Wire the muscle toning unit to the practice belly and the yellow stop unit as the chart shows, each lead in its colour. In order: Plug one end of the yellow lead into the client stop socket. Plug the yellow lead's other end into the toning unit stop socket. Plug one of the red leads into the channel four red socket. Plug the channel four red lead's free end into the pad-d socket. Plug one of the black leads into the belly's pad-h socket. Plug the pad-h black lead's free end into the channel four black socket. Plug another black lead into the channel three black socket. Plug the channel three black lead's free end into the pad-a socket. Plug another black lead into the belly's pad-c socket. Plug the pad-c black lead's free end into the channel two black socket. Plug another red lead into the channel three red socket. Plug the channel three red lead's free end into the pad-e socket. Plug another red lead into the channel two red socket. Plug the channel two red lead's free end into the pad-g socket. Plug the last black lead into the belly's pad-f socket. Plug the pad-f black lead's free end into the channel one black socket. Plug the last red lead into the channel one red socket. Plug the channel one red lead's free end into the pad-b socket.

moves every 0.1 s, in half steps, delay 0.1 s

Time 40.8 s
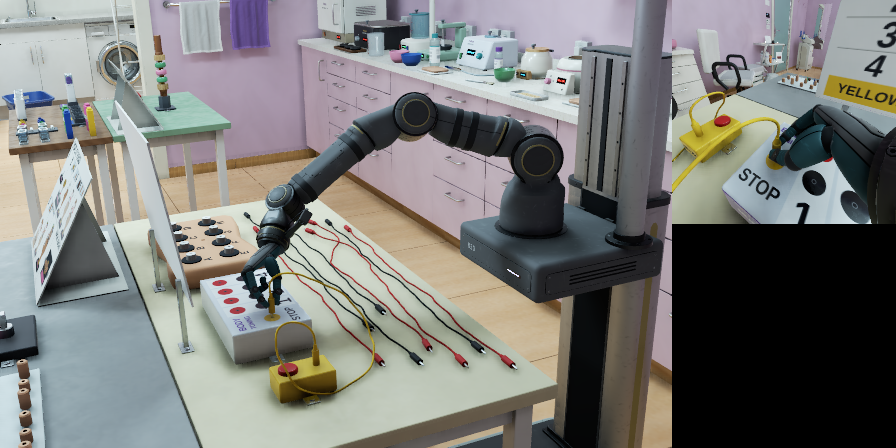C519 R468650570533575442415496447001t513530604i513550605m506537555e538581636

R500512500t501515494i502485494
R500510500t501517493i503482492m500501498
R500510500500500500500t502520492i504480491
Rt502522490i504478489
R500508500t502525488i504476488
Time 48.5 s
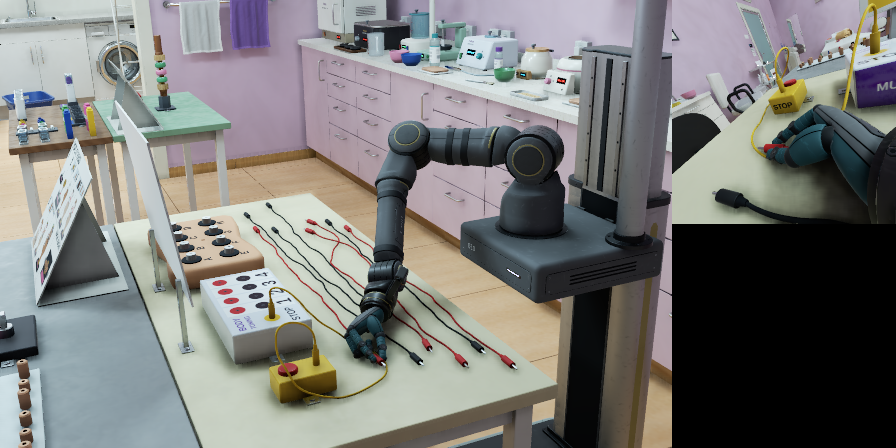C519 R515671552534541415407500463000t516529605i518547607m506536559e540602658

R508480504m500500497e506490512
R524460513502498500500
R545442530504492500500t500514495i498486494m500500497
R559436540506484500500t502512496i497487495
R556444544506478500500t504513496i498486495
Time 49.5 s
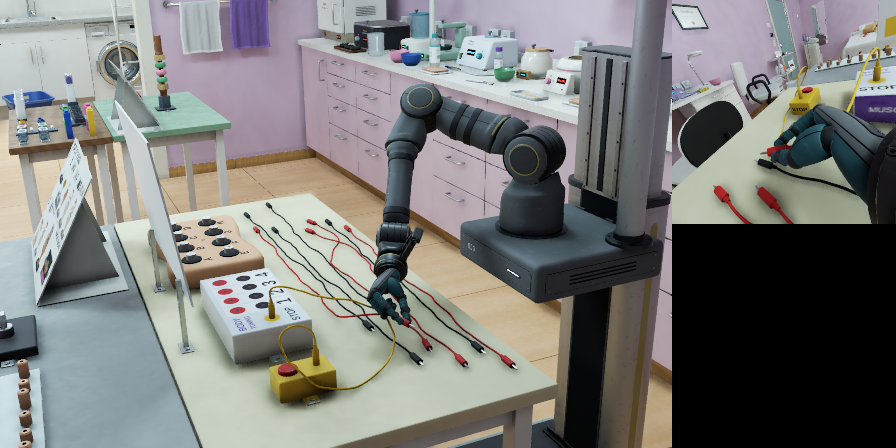C519 R528656566549549428417501444000t509530605i514547607m506538553e549575663

R472452599549468520500
R438452600561476520500
R407452597569486522500
R381454590575494529500
R361456579577502537500
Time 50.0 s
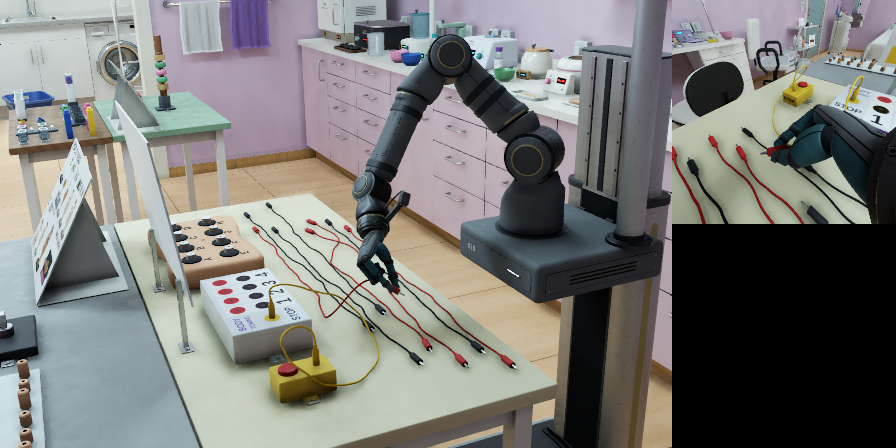C519 R519648587551577462428514432000t509530605i515547607m506538553e561551646

R349458569574506545500
R342464558572508553500
R338468548566510556500
R336476542562510558500
R335482536558512558500
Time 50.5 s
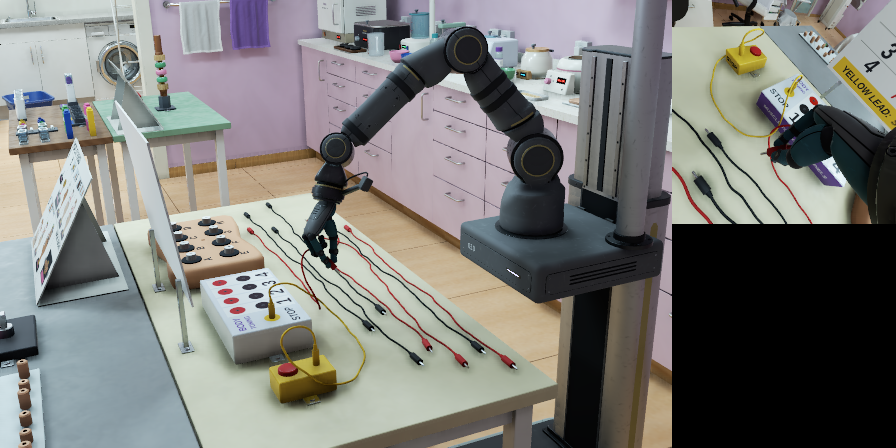C519 R488642601521598505419521445000t509530605i515547607m506538553e561550631

R335490530556514558500
R337496524552516556500
R339502518546516550500
R353508513537512541500
R374516508525508529500
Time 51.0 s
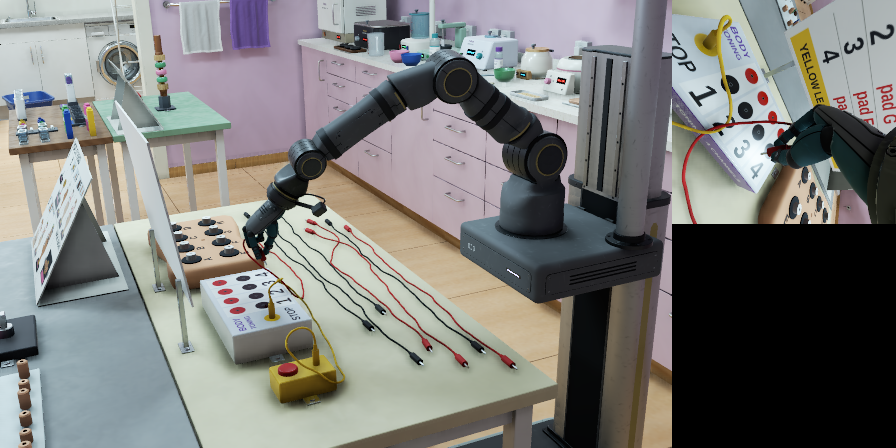C519 R454641608489591539409507460000t509530605i515547607m506538553e551565612

R406524505513504518500
R440528504
R468524503
R486514502
Rt505512497i501488496
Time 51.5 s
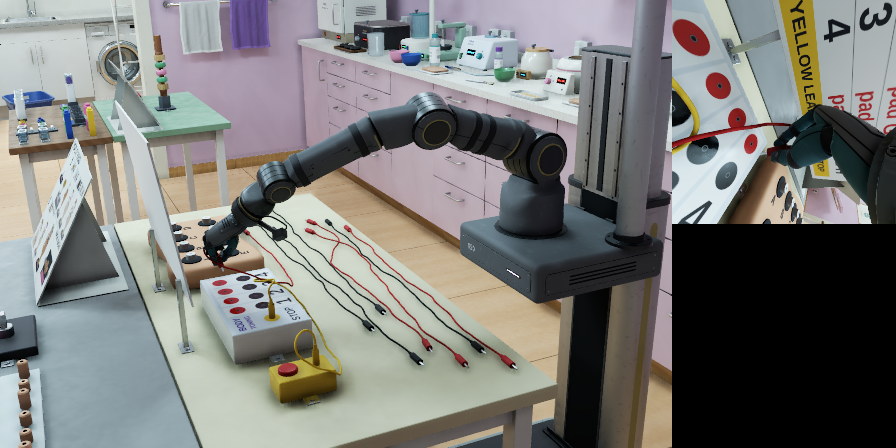C519 R438645609481586547407501462000t509530605i515547607m506538553e544579611

Rt504509498i500491497
Rm500500501
Ri501490497m500500502
Rt504510497
hold
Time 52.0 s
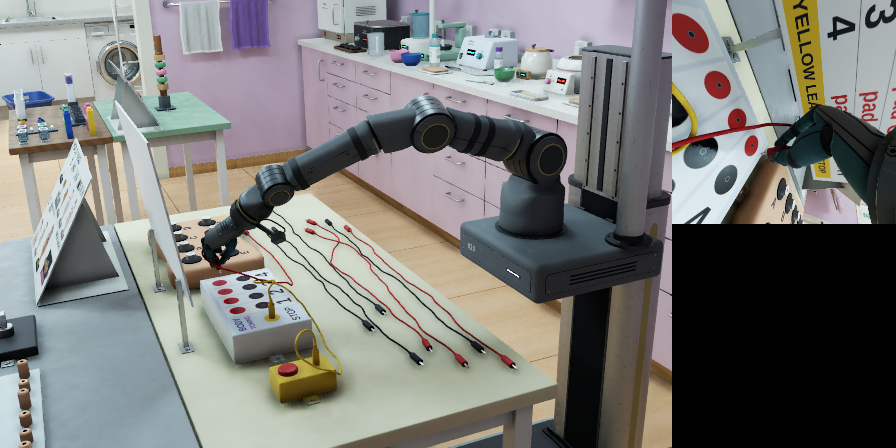C519 R438646609481586547407500462001t509529605i513548607m506538554e544579611

hold
hold
hold
hold
hold
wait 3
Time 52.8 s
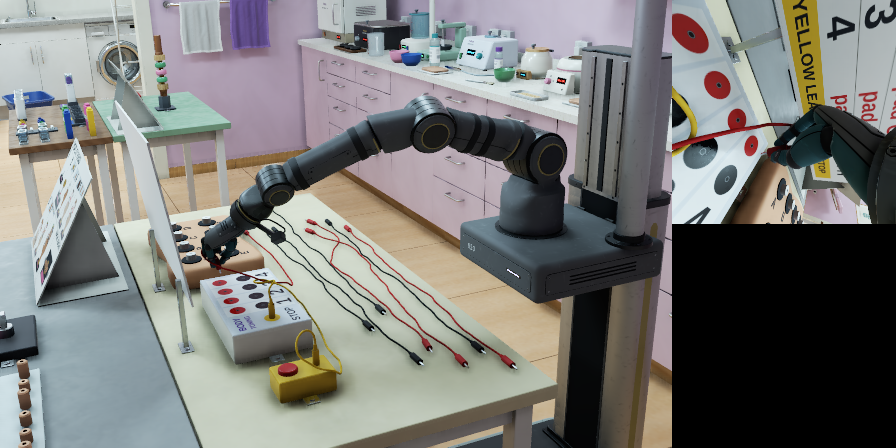C519 R438646609481586547407500462001t509530605i514548607m506538555e544579611

hold
hold
hold
hold
hold
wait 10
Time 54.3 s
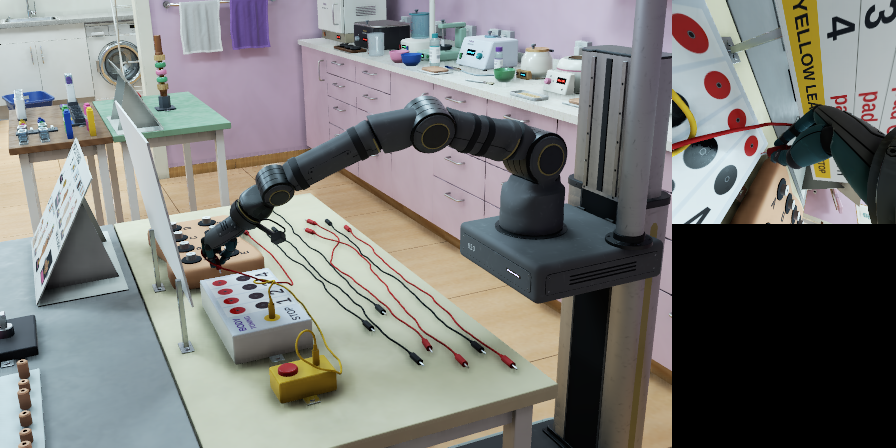C519 R438646609481586547407500462001t509530605i514548607m506538555e544579611

hold
hold
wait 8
R504500500473500515500
R510502500451500530500
R512506502451500530500
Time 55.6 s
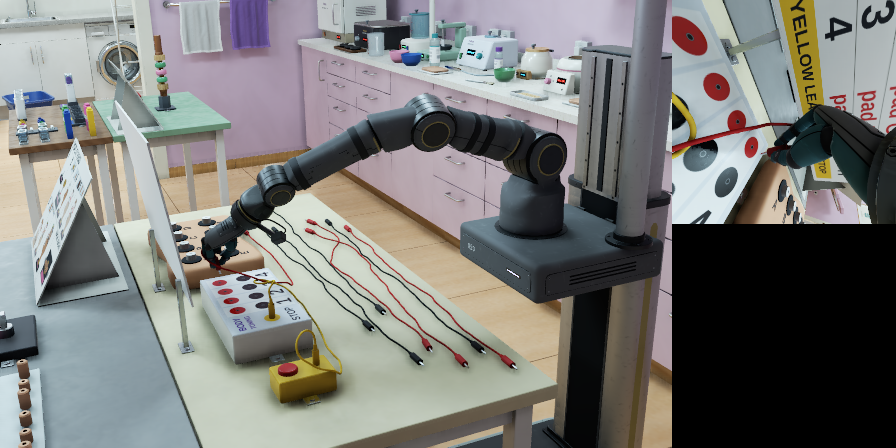C519 R438646609475589538408490463001t509530605i514548607m506538555e545576612

R508512502469500519500t504511497i501489496
R502516500t504510498
R498516500
R496512502i502490497
R494510504
